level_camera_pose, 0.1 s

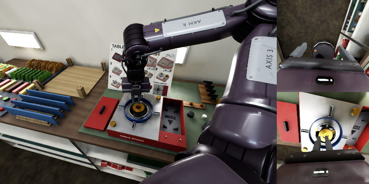R -9 386 353, 0 100 0, 100 0 3, 14. L -538 376 -102, 0 100 0, 16 0 99, 110. Base. Head -36 43. Camera 539, 0 68 73, 100 0 0
R498596338500600500600500503014 L366594224500600500516500599110 B500500500 E500500

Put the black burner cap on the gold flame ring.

R511599340500600500600500503054 L366594225
